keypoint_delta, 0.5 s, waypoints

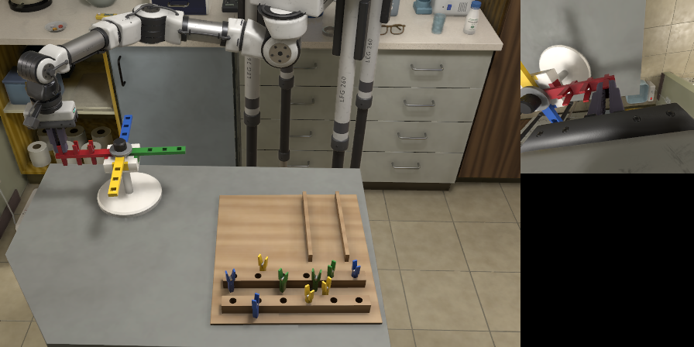R -500 854 1116, 0 100 0, -100 0 -8, 8. Base. Camera 1030, 0 64 76, 100 0 0

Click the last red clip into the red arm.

R499498500515500501488501499 B500500500
